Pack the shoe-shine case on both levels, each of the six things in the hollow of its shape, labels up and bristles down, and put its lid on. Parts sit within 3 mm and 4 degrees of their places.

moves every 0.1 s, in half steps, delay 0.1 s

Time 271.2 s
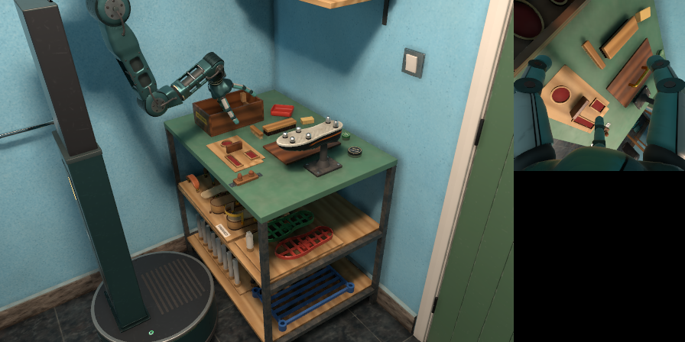C533 R474692661553584514570467436148t500416653i573542653m427542653e405656604

hold
E492500
E473499
E444498
E412498
E382497
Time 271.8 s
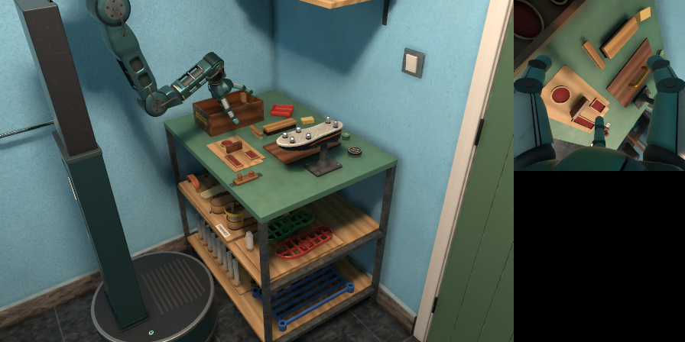C533 R474692661553584514570467436148t500416653i573542653m427542653e405656604

E360496
E345496
E340496
E343496
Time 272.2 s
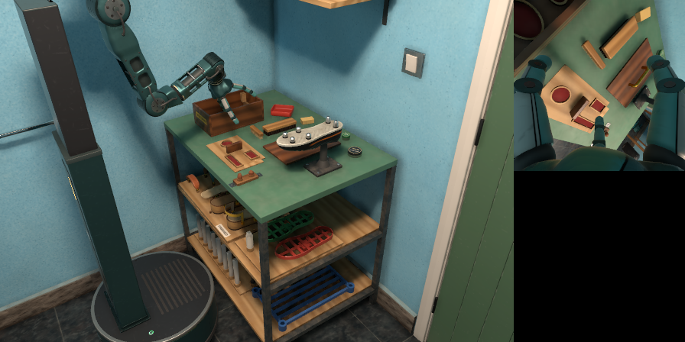C533 R474692661553584514570467436148t500416653i573542653m427542653e405656604

E356496
E378496
E407497
E441498
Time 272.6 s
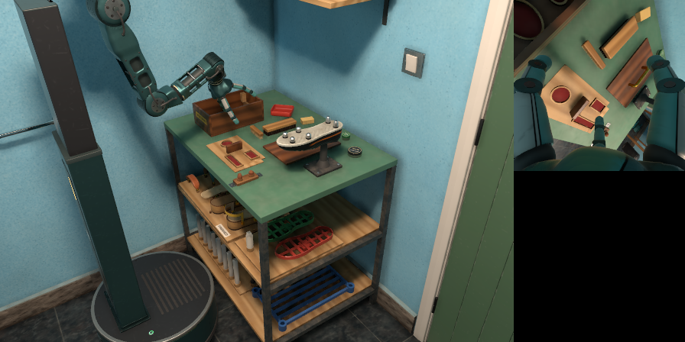C533 R474692661553584514570467436148t500416653i573542653m427542653e405656604

hold
hold
hold
hold
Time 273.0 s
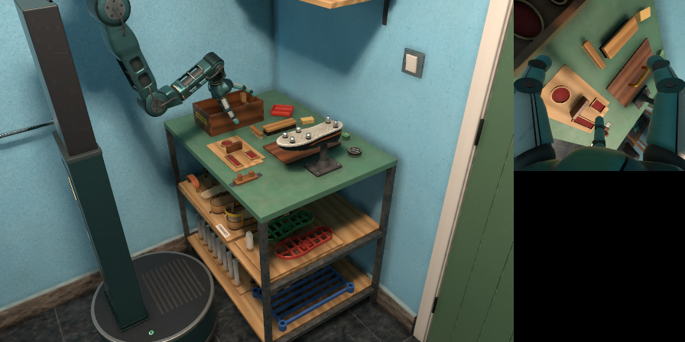C533 R474692661553584514570467436148t500416653i573542653m427542653e405656604

hold
hold
hold
E509500
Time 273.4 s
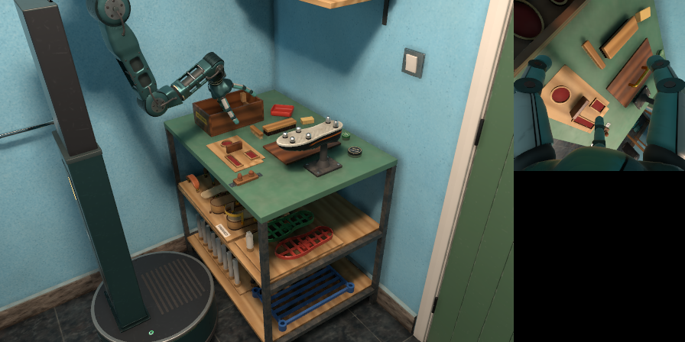C533 R474692661553584514570467436148t500416653i573542653m427542653e405656604

E530498
E560496
E592494
E620492
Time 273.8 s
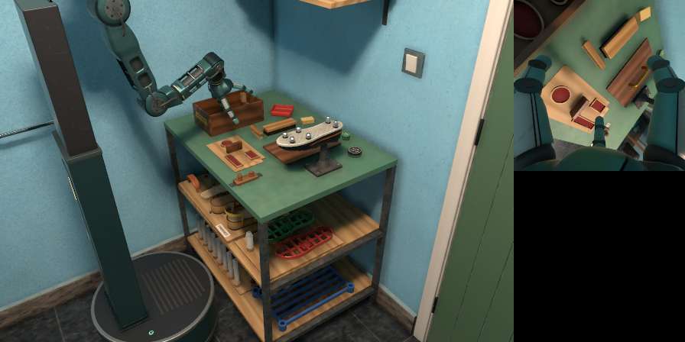C533 R474692661553584514570467436148t500416653i573542653m427542653e405656604

E642491
E655490
E660489
E656489
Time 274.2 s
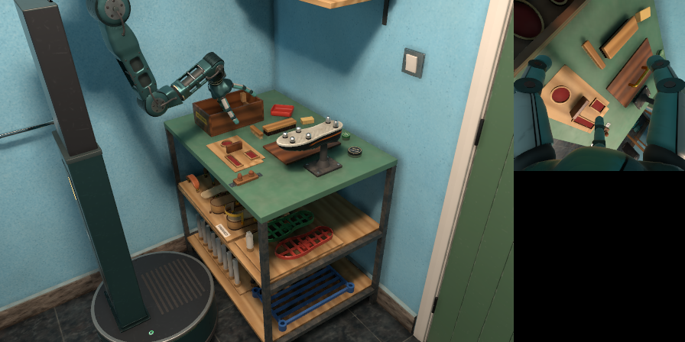C533 R474692661553584514570467436148t500416653i573542653m427542653e405656604

E642490
E619492
E590494
E556497
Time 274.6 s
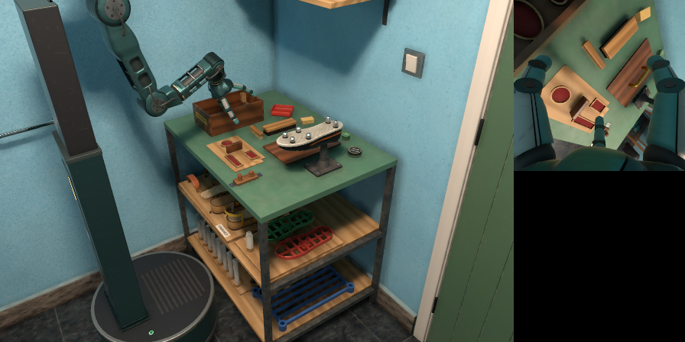C533 R474692661553584514570467436148t500416653i573542653m427542653e405656604

hold
hold
hold
hold
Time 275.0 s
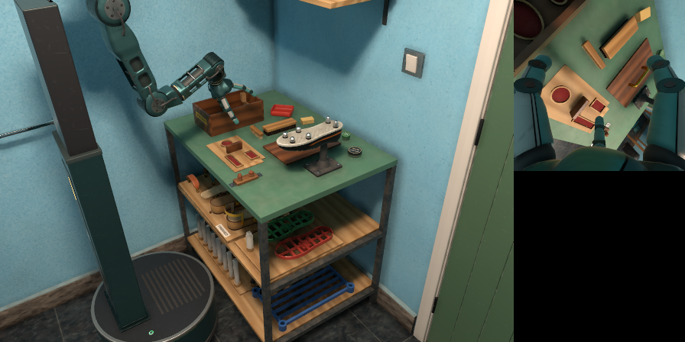C533 R474692661553584514570467436148t500416653i573542653m427542653e405656604

hold
hold
R500486500502500497500t500502500i499499500m501499500
R502470501507498493500t500507500i494497500m506497500
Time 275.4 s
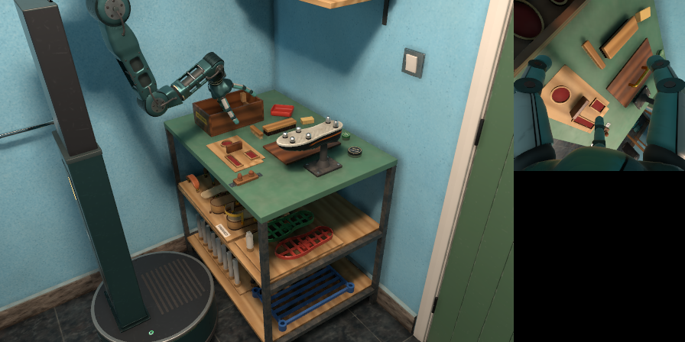C533 R474692661553584514570467436148t500416653i573542653m427542653e405656604

R503446502512498486500t500507501i497498501m503498501
R507428504516496479500t500509502i488493503m512493503
R512420511522492474500t500499500i499500500m501500500
R521426516526488469500t500501499i498499499m502499499
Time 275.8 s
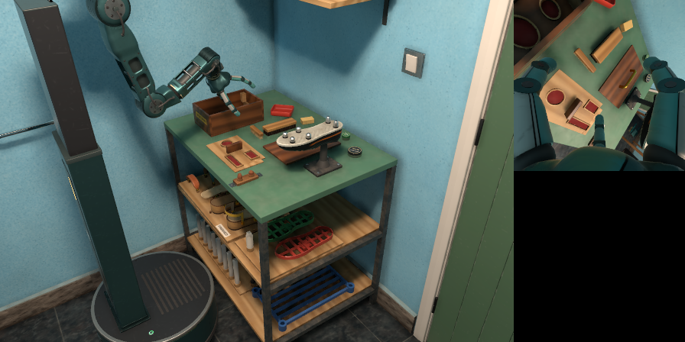C533 R475681662560577521567465435138t500423653i568539654m432539654e403656603

R530460520523488469500i501501498m499501498
R537500524519486474500t500503499i499499499m501499499
R534548521511488483500t500507502i491495502m509495502
R527584513503492492500t500521502i473485502m527485502
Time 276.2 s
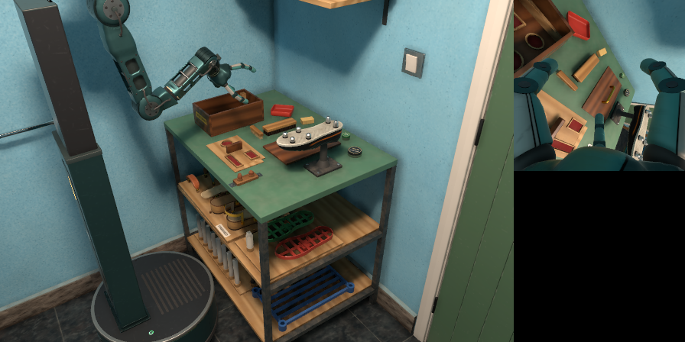C533 R481672667571558539566463435133t500425653i565537653m435537653e400657600

R517606504496496502500t500503501i496498501m504498501
R507612497492498509500t500509500i489494500m511494500
R500604493489498509500t500488498i515509497m485509497
R497588493490500508500
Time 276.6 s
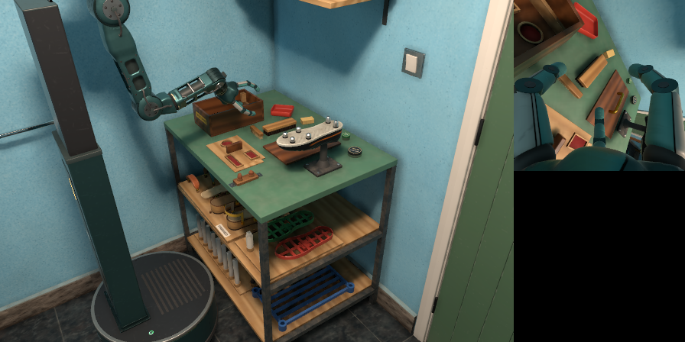C533 R485692669570558541568462438107t500435655i552530655m448530655e401657600

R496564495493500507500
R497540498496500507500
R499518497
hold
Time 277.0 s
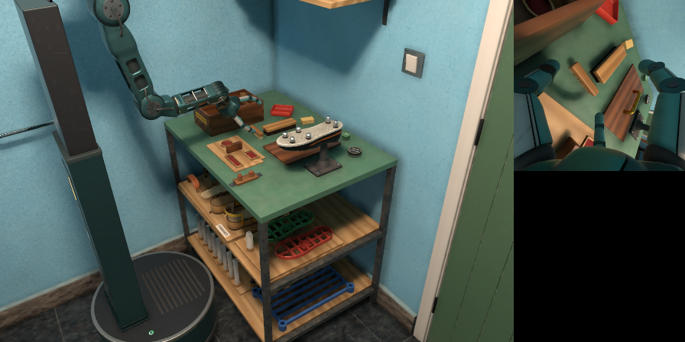C533 R485707667567564538570462440129t500427653i563536653m437536653e402657601

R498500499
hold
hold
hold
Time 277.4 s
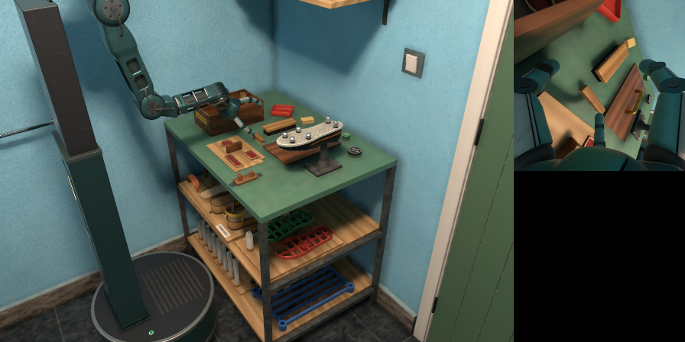C533 R484708667567564538571462440130t500427653i563537652m437536652e402657601

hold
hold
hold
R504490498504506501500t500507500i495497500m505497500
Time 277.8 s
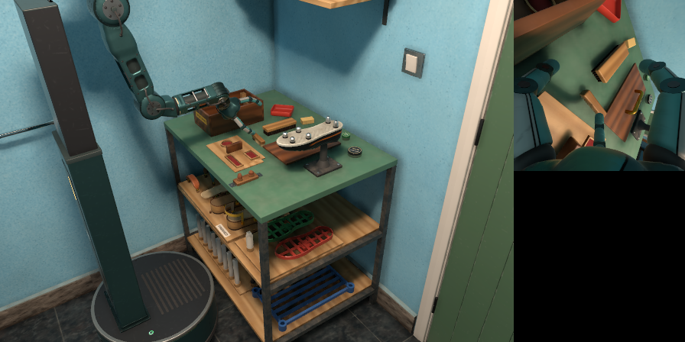C533 R484708667567564538571462440130t500427653i563537652m437536652e402657601

R507480493508512503500t500512500i490494500m510494500
R513470487514522507500t500512500i489494500m510494500
R518464483520532513500i490494500m510494500
R522466481522542522500t500504500i489494500m511494500
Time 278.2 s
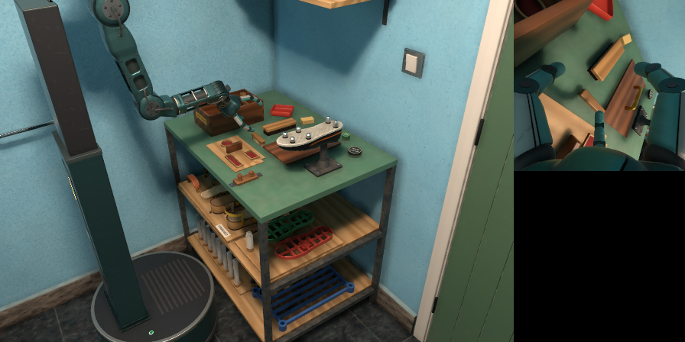C533 R486704666568564535566468432110t500437653i555532652m445532652e401657600

R522474481522544529500t500503500i489494500m511494500
R522492486519544537500t500505500i489494500m511494500
R521510490514542543500t500508500i490494500m510494500
R519526493509540547500t500509500i490494500m510494500
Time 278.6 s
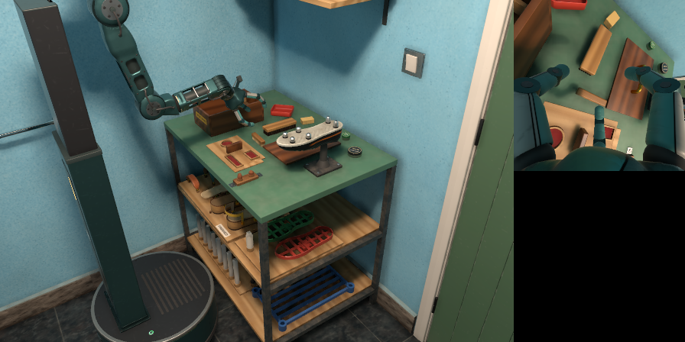C533 R490699662563574525545491411089t500442653i543525652m457525652e404657600

R513532494504536551500t500509500i496498500m504498500
R507536497499534552500t500510500i496498500m504498500
R504534498496534553500t500508500i499500500m501500500
R499528497495530547500t500507498i488493497m512493497
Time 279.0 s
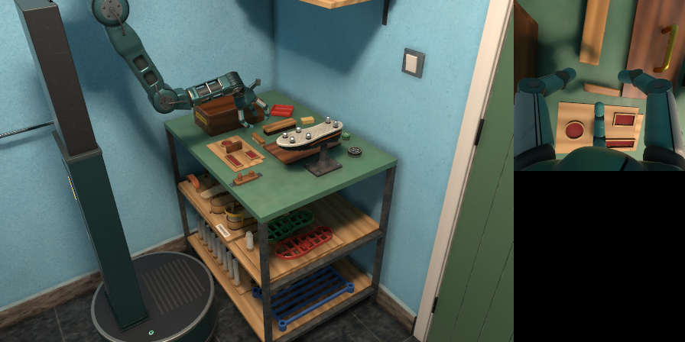C533 R493706660537592513519506402069t500453653i535520652m464521652e415653606

R497522498493524539500t500502500i499499500m502499500
R496516499494516530500t500504499i496498499m504498499
R498508499497510519500t500502500i504502501m496502501
R498504499499506509500t500502500
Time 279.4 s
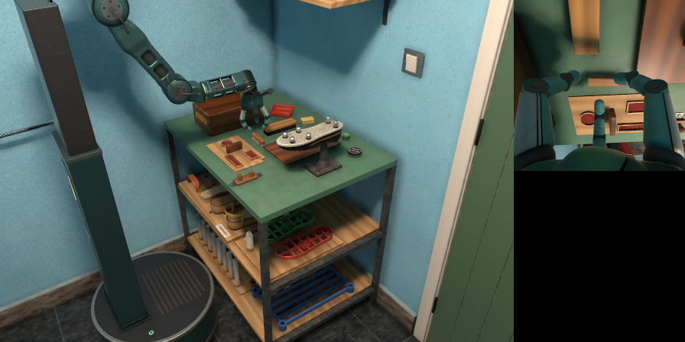C533 R492711660510599504499504400057t500459652i530518652m470517652e427647611

hold
hold
hold
Rt500502500i499500500m504498500
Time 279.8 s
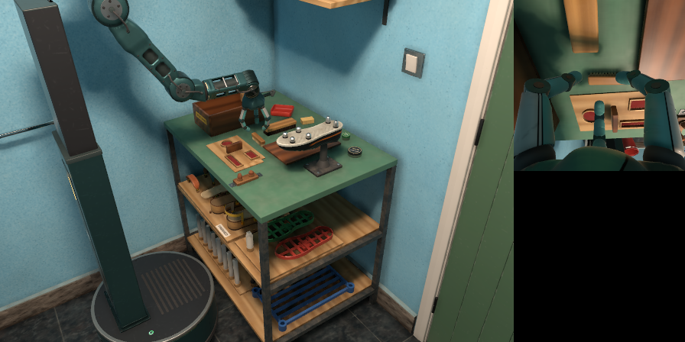C533 R491712659506600503496504400059t500461652i532519652m468519652e428646611

hold
hold
hold
hold
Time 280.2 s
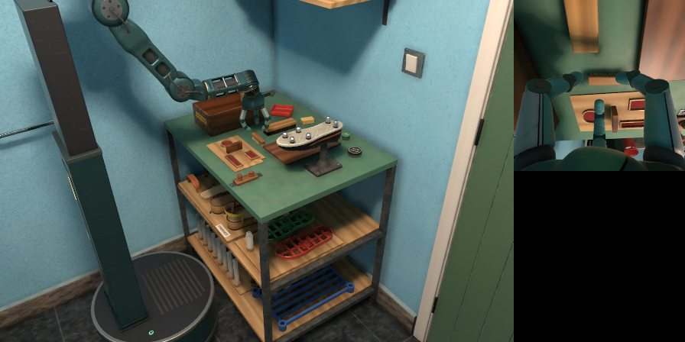C533 R491712659506600503496504400055t500463652i532518652m471517652e428646611

hold
hold
hold
hold
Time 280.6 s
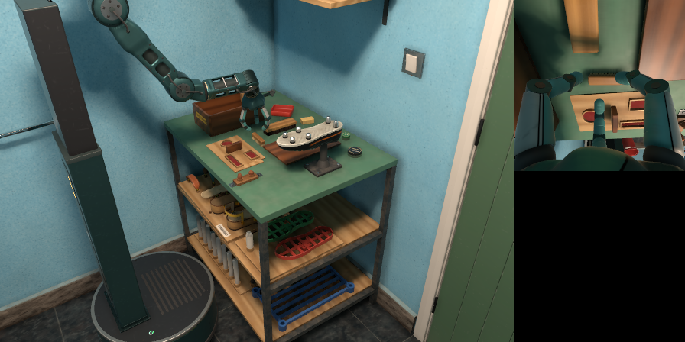C533 R491712659506600503496504400055t500463652i532518652m471517652e428646611

R504502491
R508508484
R512520479
R512528479500498500500
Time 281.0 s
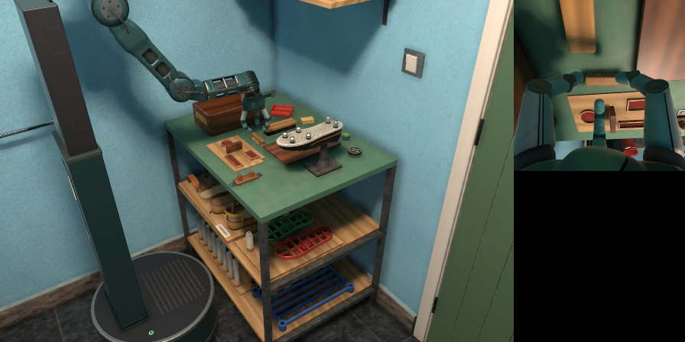C533 R492713658506600503496504400055t500463652i532518652m471517652e428646611

R510534485
R506536494498500499500
R503528499
R500518500
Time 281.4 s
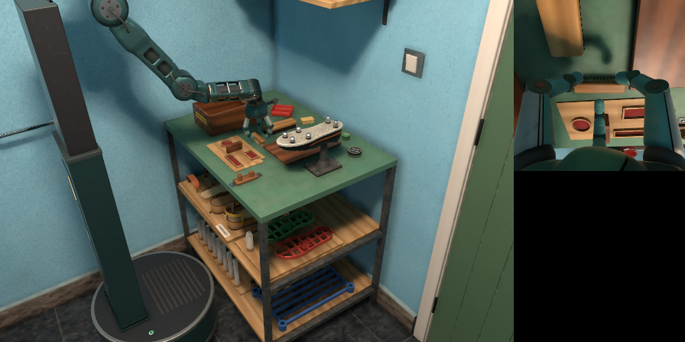C533 R494720655506600503496503400055t500463652i532518652m471517652e432644610

R500508500
R500502500
hold
hold
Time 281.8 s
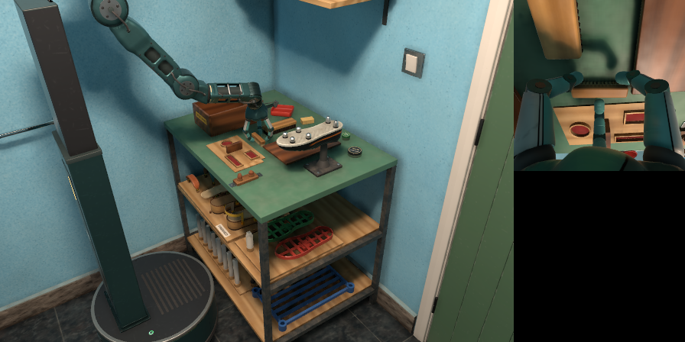C533 R494722655506600503496503400055t500463652i532518652m471517652e432644611

Rt500510501i494497501m505497501
hold
Rt500510500i494497501m505497501
Rt500507500i493496500m506497501
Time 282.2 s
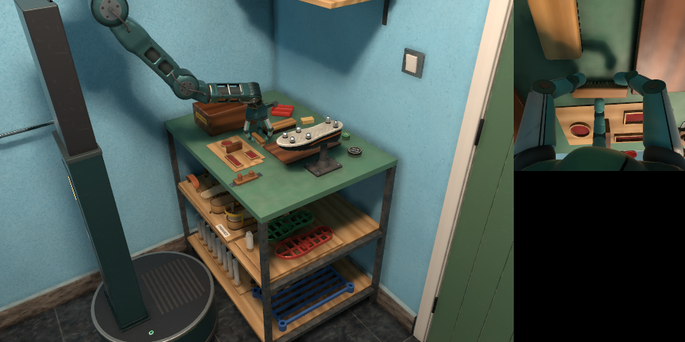C533 R494722655507600503496503400045t500470653i528516653m474515653e432644611

Ri493496499m507496500
Rm507496499
Rm506497499
Rt500500499m507496498
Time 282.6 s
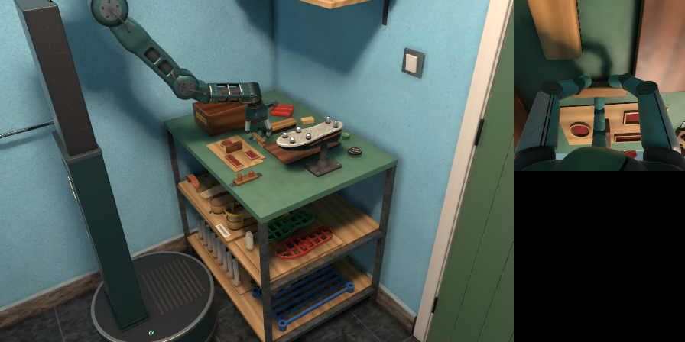C533 R494722655507600503496503400031t500476653i522512653m480511654e432644611

Ri497498500m509495498
Rt500501498m510494497
Ri496497499m511494495
Ri495497499m511493495
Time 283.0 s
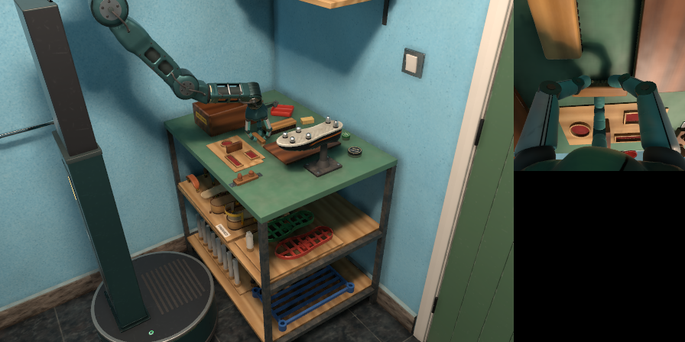C533 R494722655507600503496503400030t500476652i521512653m482510654e432644611

Rt500503499i495497498m509495496
R500496500t500504500i494497497
R500492500t500504501i495497497
R498480499t500504501
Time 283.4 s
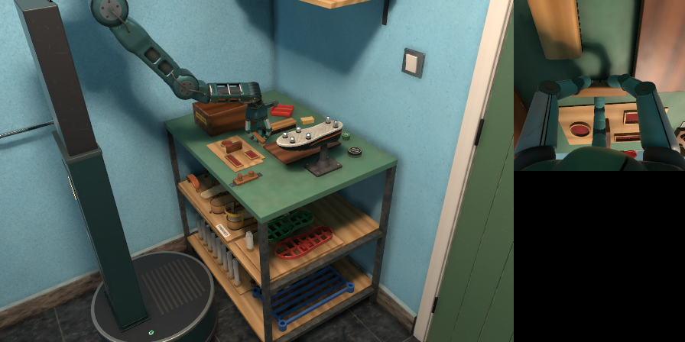C533 R494722655507600503496503400029t500476652i520512653m482510654e432644611

R498466496t500504501i497498498
R494454484t500503500i498499499
R488448471502498501500
R481448453
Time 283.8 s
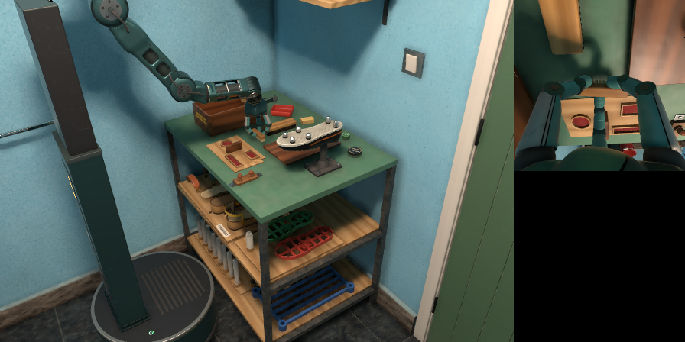C533 R494715653507600503496503400027t500477654i519511652m482511654e429646609

R473452436499498502500
R458464419499496502500
R448480408
R441496408497496501500
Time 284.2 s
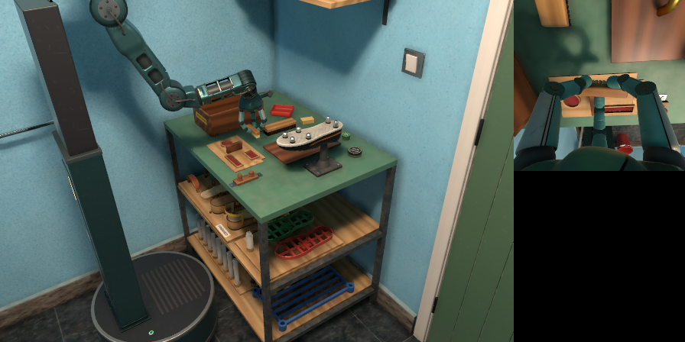C533 R488705640506600504499504400027t500477654i519511652m482511654e421651602

R437506415497496501500
R441514430497496501500
R453516445499496502500
R465514462
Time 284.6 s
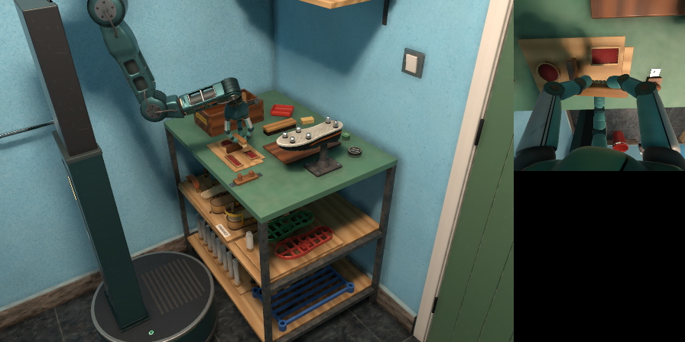C533 R475705622507600503501503400027t500477654i519511652m482511654e407656595

R477510477
R489506491
hold
hold
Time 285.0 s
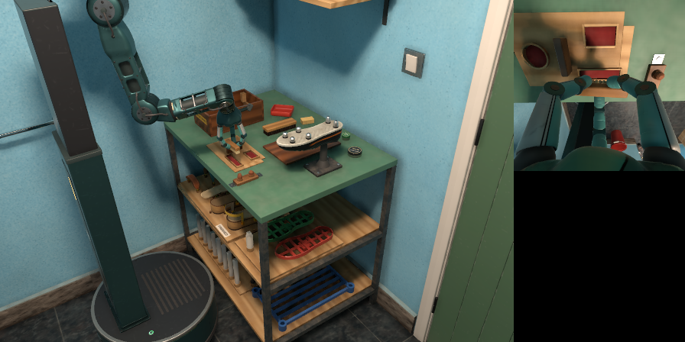C533 R470707617506600503502503400027t500477654i519511652m482511654e401657593

R500500500
hold
hold
hold
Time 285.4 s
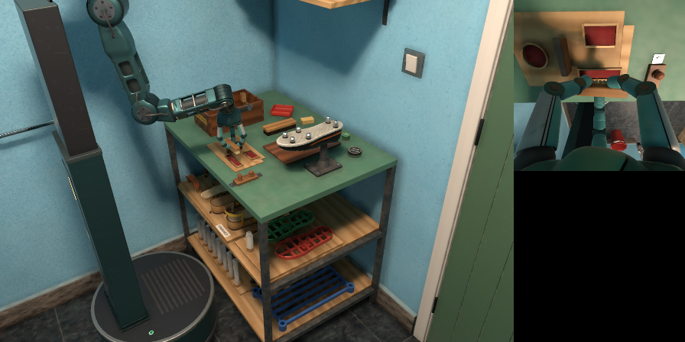C533 R470708616506600503502503400027t500477654i519511652m482511654e401657593

hold
hold
R503504502499498497500
R508510503
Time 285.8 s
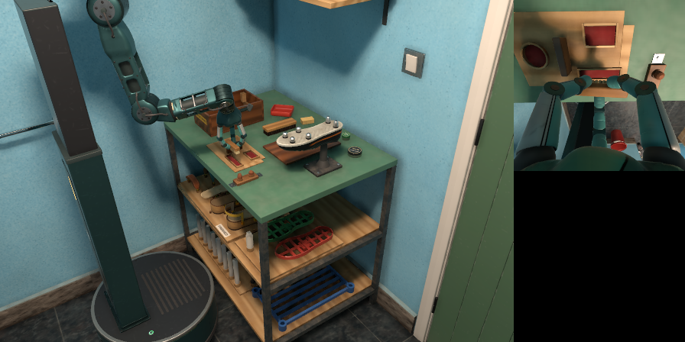C533 R470708616506600503502503400027t500477654i519511652m482511654e401657593

R509524504499498497500
R509536504
R505544503499500497500
R502544501
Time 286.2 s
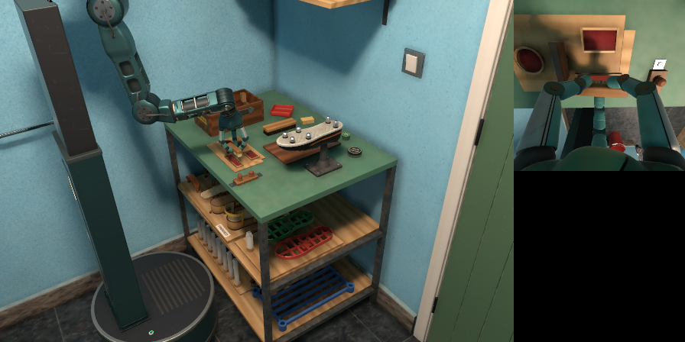C533 R472712617508600503504502400027t500477654i519511652m482511654e402657593

R497536501
R498524499
R498516499
R500510500
